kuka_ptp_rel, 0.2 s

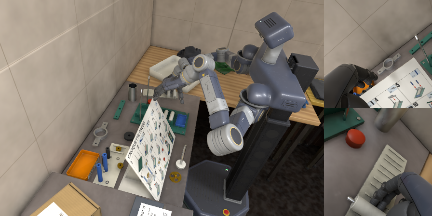R joints 63 74 -100 93 63 -56 25, 508 -269 828, -17 -3 -98, 96 21 -17, 19, tips 15 29 124, 24 63 126, 6 63 126, -10 40 64, -21 39 57. L joints 63 101 -53 112 85 -96 49, 437 228 1142, 0 0 -100, -100 0 0, 96, tips 15 12 123, 21 -106 124, 4 -106 125, -13 -107 122, -28 -104 102. Torso joints 552. Base. Camera 343 1035 1744, 12 -77 -63, -97 -23 10

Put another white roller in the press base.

R: PTP_REL {A1 -0.01, A2 1.75, A3 0.21, A4 0.72, A5 1.50, A6 -0.30, A7 0.42}
R: GRIP(4.1)
R: SET_thumb({thumb_x 0.0, thumb_y 1.3, thumb_z -0.7})
R: SET_index({index_x -0.1, index_y -2.5, index_z -0.6})
R: SET_middle({middle_x 0.4, middle_y -2.1, middle_z -0.5})
R: SET_ring({ring_x 0.0, ring_y -0.1, ring_z -2.7})
R: SET_little({little_x 0.8, little_y 0.1, little_z -1.4})
